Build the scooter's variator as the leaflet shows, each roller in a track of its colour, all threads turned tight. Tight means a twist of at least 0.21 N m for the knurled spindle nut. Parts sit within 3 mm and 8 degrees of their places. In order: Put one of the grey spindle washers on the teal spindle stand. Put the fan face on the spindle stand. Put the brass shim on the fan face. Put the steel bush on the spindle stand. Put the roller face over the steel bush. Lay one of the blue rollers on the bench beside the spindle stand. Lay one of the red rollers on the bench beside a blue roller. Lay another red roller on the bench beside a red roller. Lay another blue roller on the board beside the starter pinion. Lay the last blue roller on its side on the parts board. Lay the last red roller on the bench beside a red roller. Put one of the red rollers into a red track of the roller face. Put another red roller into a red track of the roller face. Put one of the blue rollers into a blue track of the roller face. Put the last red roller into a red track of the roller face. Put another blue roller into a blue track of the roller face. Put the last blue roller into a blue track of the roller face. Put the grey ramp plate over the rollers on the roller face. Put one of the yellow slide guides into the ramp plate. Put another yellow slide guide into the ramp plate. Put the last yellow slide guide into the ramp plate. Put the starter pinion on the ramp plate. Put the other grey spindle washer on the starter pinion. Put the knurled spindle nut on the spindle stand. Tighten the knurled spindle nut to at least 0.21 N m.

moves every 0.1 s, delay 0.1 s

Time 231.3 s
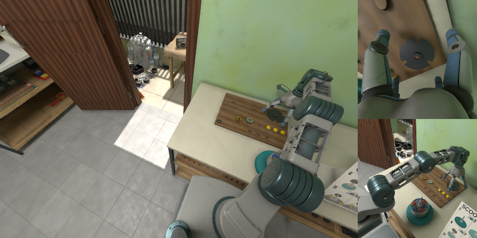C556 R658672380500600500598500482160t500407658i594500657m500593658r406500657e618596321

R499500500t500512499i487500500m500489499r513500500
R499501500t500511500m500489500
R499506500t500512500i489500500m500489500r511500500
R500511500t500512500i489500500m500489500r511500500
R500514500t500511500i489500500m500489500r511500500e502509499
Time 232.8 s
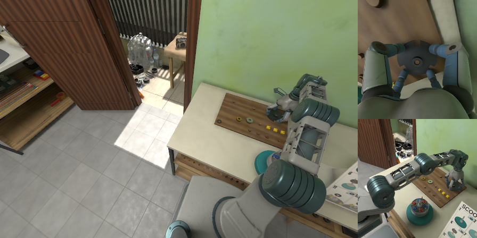C556 R658679380500600500598500482085t500446657i551500657m500550657r449500657e619599321

Rt500516497i482500496m500483496r518500496
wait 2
R500497500
R500488499
R500473498500501500500
R498461494
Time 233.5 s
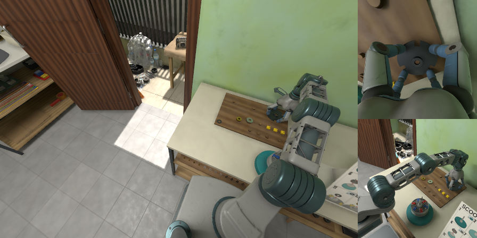C556 R658676380500600500598500482082t500449657i550500657m500550657r449500657e618596320

R492461481500503500500
R485468465500506500500
R480474452500508500500e493450452
R477479446500508501500e491454448
R476482444500509501500e488457448
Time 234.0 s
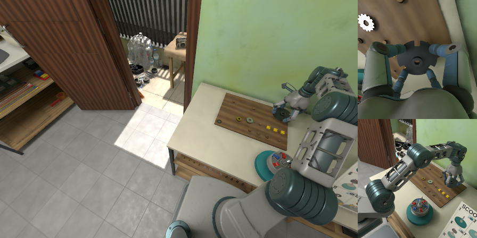C556 R650659362501600500596499472082t500449657i550500657m500550657r449500657e615573302

R475482443500509501500e486462448
R475482443499509501500
R476482443499509501500
R476482444499509501500
R475483444499509501500
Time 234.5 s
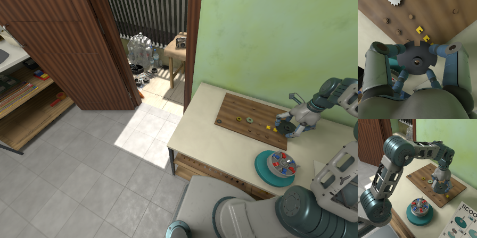C556 R637649332501600501590500456082t500449657i550500657m500550657r449500657e606555273

R476483444499510501500
R476483444499509501500
R478484448499508501500
R481487454499508501500
R485495465499506501500
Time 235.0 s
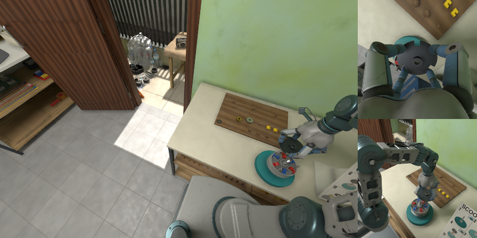C556 R626642306500600501583500444082t500449657i550500657m500550657r449500657e594547246

R489503475499504500500
R494508487
R498508496
R500505500500501501500
hold
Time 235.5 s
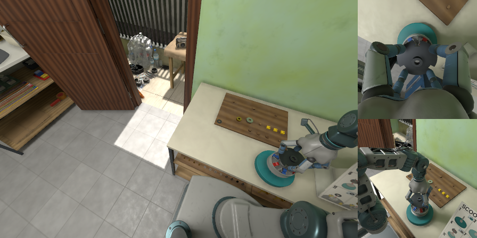C556 R622645297500600500580500440082t500449657i550500657m500550657r449500657e592547240

hold
hold
hold
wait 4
R500503500500499500500
R501508500
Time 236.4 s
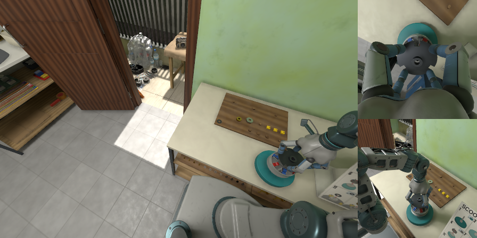C556 R623646297500600500580500440082t500449657i550500657m500550657r449500657e592547241

R501513500
R500515500
R499516500
R500515500
R500512501
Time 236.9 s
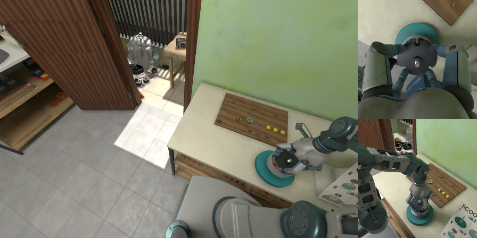C556 R623654297500600500580500440082t500449657i550500657m500550657r449500657e594548245

R500508501
R500504500
hold
hold
Rt500511499i488500499m500485498r512500499
Rt500498503i510500503m500500503r492500503
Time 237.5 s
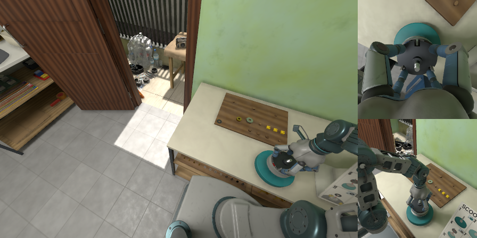C556 R623655297500600500580500440082t500449657i550500657m500550657r449500657e595548246

Rt500477504i538500501m500522504r463500501
Rt500463501i568500485m500539501r433500485
Rt500464497m500535498
R500501500i530500486m500520497r469500486
Rt500491498i514500490m500512497r486500491
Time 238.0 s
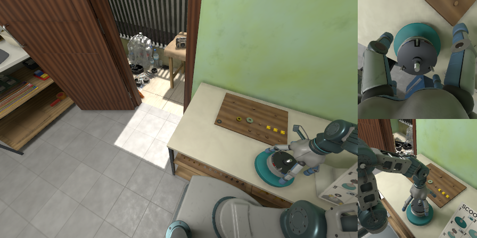C556 R623655297500600500580500440157t500409658i614500646m500586659r387500646e595548246

Ri510500492r491500493
Rt500499500r492500493
R500496500t500512500m500489500
R501490501500499500500m500489500
R505490508500492500500t500510499m500490499
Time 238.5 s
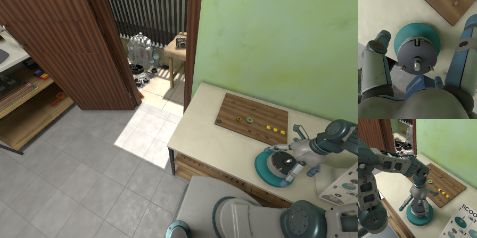C556 R623653298500600500581500442147t500417658i624500638m500583658r376500638e594548246

R512496519500481500500t500510499m500491499
R518504529500472500500t500511500m500490500e517507527
R520509533500468500500t500512500m500489500
R520510532500468500500t500512500m500489500
R520510533500468499500t500512500m500489500
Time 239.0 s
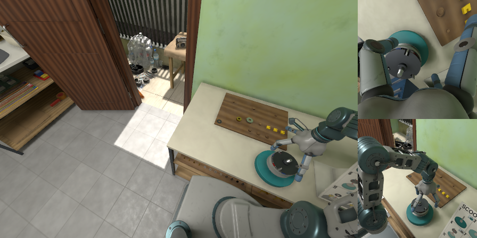C556 R633656313499600499599501490114t500435657i624500638m500568658r376500638e602551259

R521511533501468499500t500512500m500489500
R521511532501467500500t500512500m500489500
R521511532501467500500t500512500m500489500
R520511533500468499500t500512500m500488500
R520510533500468499500t500512500m500488500
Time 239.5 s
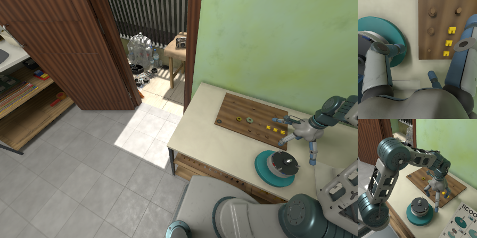C556 R643662330499600499588501548079t500454658i624500638m500552658r376500638e611559276

R520510533501467499500t500512500m500488500
R521511532501468500500t500512500m500487500
R520511531501469500500t500512500m500487500
R517513527501473499500t500512500m500487500e512523522
R513515521501479499500t500505500m500487500e509520517
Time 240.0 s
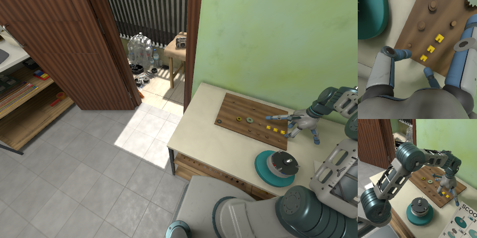C556 R654668346499600500550501587041t500473658i624500638m500533658r376500638e618570291

R508515512500487499500m500497499e506516512
R503513506t500506498i499500501m500493497r501500501
R500508501t500502500i500500499m500496500r499500500
R500503499501500500500t500504498i499500501m500492498r501500501
Rt500506497i495500504m500488495r505500504
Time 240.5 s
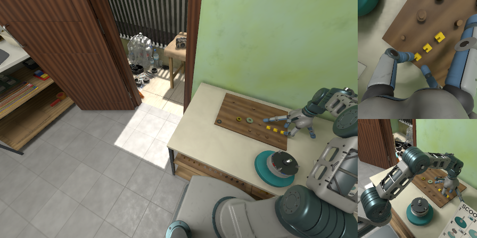C556 R655673348500600500543500590027t500477656i623500639m500523656r377500639e620576294

Rt500501500i501500500m500499500r501500500
Rt500503500i498500502m500496499r502500502
Rt500497501i502500498m500503502r497500498
Rt500496502i502500498m500504503
Rr498500498
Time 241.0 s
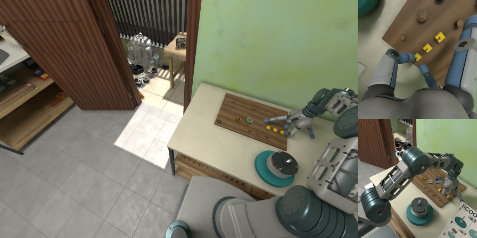C556 R655673348500600500543500590024t500478656i623500639m500521656r377500639e620575294

hold
Rm500502500
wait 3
R500505500
R500510500
R500513500
